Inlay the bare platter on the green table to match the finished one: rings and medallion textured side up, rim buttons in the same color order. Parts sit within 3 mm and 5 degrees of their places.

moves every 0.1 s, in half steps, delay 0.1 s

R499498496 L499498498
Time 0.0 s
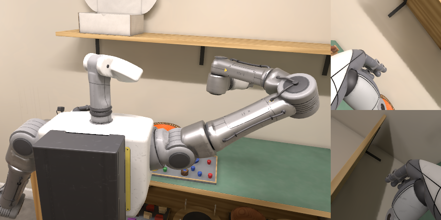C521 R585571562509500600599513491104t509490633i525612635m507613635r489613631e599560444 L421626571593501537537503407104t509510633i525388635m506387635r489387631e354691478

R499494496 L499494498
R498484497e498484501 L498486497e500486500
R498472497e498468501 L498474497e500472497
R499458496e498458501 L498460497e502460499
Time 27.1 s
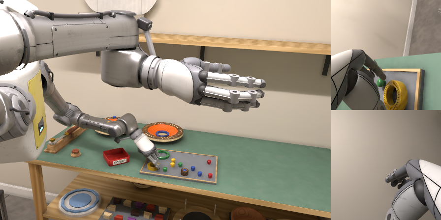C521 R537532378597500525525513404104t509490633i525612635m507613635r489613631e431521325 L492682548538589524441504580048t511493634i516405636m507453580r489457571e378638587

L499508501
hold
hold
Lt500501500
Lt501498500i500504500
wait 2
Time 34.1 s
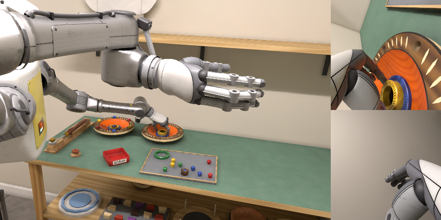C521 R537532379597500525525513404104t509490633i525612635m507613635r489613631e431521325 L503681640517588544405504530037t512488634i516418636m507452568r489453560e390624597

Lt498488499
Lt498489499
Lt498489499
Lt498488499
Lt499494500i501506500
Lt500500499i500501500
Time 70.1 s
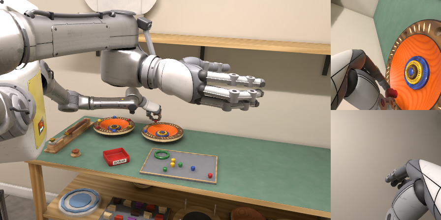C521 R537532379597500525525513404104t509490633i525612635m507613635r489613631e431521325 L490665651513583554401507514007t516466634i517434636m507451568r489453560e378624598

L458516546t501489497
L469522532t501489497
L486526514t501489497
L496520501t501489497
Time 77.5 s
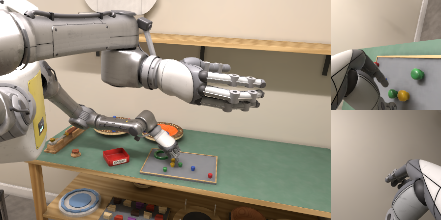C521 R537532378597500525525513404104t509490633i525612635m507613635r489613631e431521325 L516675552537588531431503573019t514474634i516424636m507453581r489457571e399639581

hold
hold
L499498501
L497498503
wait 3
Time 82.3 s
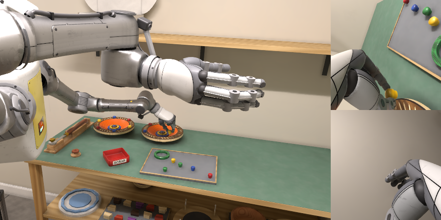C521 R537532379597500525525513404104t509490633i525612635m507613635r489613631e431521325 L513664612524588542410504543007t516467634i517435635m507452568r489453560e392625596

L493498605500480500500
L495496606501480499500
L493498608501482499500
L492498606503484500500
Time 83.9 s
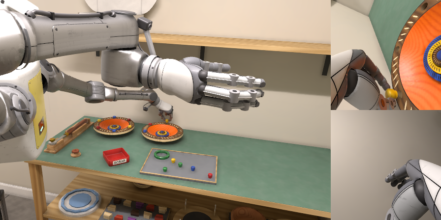C521 R537532379597500525525513404104t509490633i525612635m507613635r489613631e431521325 L509672668513588546402503521007t516467634i517435635m507452568r489453560e412610598

hold
hold
hold
L499496496
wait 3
L496502499
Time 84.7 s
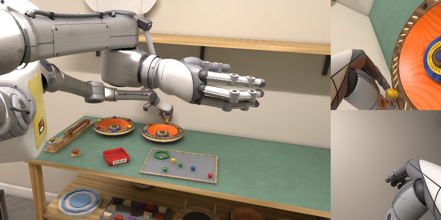C521 R537532379597500525525513404104t509490633i525612635m507613635r489613631e431521325 L510672668513588546402503521007t516467634i517435635m507452568r489453560e412610598

L494508497
L497510497
L497508497
L499504496
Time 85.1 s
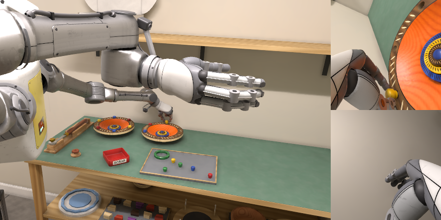C521 R537532379597500525525513404104t509490633i525612635m507613635r489613631e431521325 L509674668513588546402503521007t516467634i517435635m507452568r489453560e412611598

L497504497
L499504499
L499504499
hold
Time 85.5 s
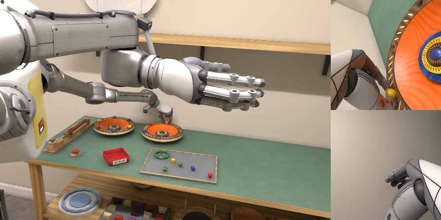C521 R537532379597500525525513404104t509490633i525612635m507613635r489613631e431521325 L509675668513588546402503521007t516467634i517435635m507452568r489453560e413611597

hold
hold
Lt500495499i501506499
Lt500501500i500501500
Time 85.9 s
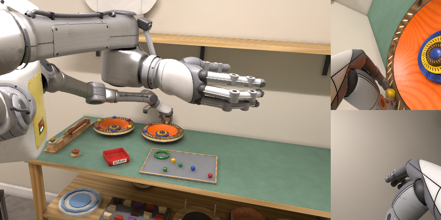C521 R537532379597500525525513404104t509490633i525612635m507613635r489613631e431521325 L509676668513588546402503521007t516467634i517435635m507452568r489453560e414611597

Li500499500
hold
Lt500501500i500499500
Li500499500
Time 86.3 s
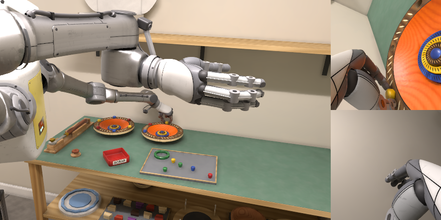C521 R537532379597500525525513404104t509490633i525612635m507613635r489613631e431521325 L509676668513588546402503521010t515468634i517433636m507452568r489453560e414611597

Lt499504500i499496500
hold
Lt500502500i500496500m500500502r500501502
Lm500500504r500503506
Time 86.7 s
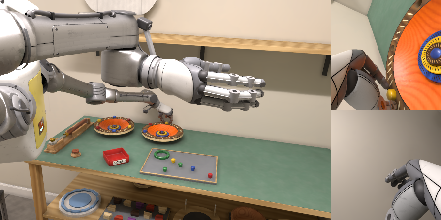C521 R537532379597500525525513404104t509490633i525612635m507613635r489613631e431521325 L509676668513588546402503521015t515472634i516429636m507452568r489453560e414611597

Lt500499500m500501504r500503507
Lm499501508r500502507
Lr500501505
Lm500500505
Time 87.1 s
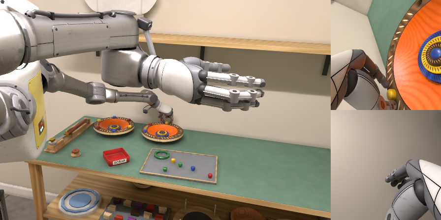C521 R537532379597500525525513404104t509490633i525612635m507613635r489613631e431521325 L509676668513588546402503521015t515471634i517427636m507453576r489457568e414611597

Lr500500502
Lm500500502
hold
L497486497t500502500i500498500
L497468497
L500460483500502500500t500502500
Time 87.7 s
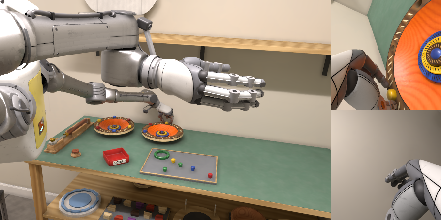C521 R537532379597500525525513404104t509490633i525612635m507613635r489613631e431521325 L509675668513588546402503521015t515472634i517427636m507453580r489457571e413611597

L508464455501504499500t500502500i500499500
L516474426501508499500
L522484405500512500500
L525492394499514499500
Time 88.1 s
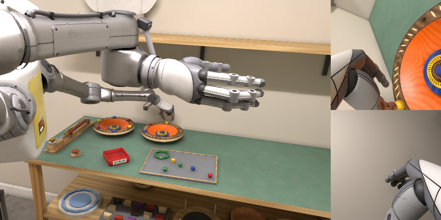C521 R537532379597500525525513404104t509490633i525612635m507613635r489613631e431521325 L511668659514587547403503524019t514474634i517425636m507453580r489457571e406613599

L525496391499518499500
L525500391500520500500
L527498392500522500500
L524500392500522500500
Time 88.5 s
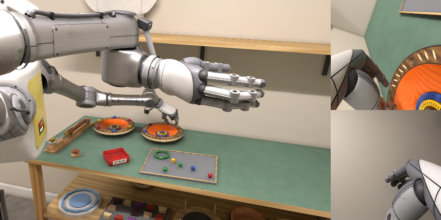C521 R537532379597500525525513404104t509490633i525612635m507613635r489613631e431521325 L517667637520587545406503535019t514474634i517425636m507453580r489457571e401618598

L524500392499524499500
L525500394499524499500
L527496395500524500500
L527498392500524500500
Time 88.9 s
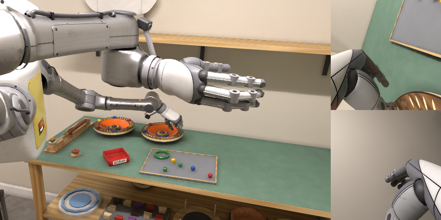C521 R537532379597500525525513404104t509490633i525612635m507613635r489613631e431521325 L523667615528587541413504550019t514474634i517425636m507453580r489457571e402621595

L525498394500524497500
L524500395500524497500
L524498395500522500500
L524498395500520500500e536516471
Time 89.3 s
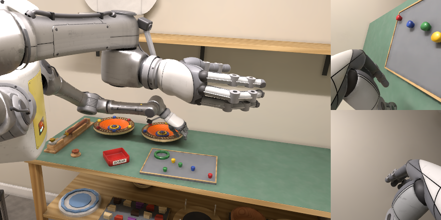C521 R537532378597500525525513404104t509490633i525612635m507613635r489613631e431521325 L529667592535586537423504564019t514474634i517425636m507453580r489457571e406624592

L525498394500520500500e538518467
L525500396500518500500
L525500399500514500500
L521504406499510499500
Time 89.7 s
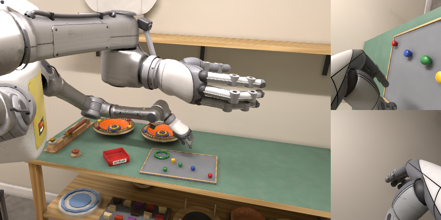C521 R537532378597500525525513404104t509490633i525612635m507613635r489613631e431521325 L535667569540586532433503574019t514474634i517425636m507453580r489457571e413628585

L518508415
L516512429
L512520442500502500500
L506526459
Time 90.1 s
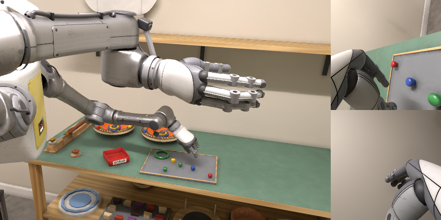C521 R537532378597500525525513404104t509490633i525612635m507613635r489613631e431521325 L540669551541586530436504577019t514474634i517425636m507453580r489457571e420632577

L503530480
L500524494
L497512500
hold
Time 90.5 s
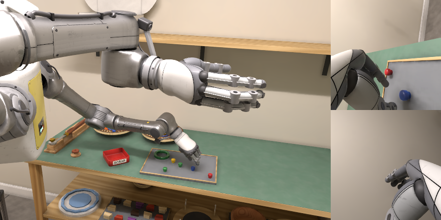C521 R537532378597500525525513404104t509490633i525612635m507613635r489613631e431521325 L541675545541586530437503578019t514474634i517425636m507453580r489457571e421634572

hold
hold
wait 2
L497498506
hold
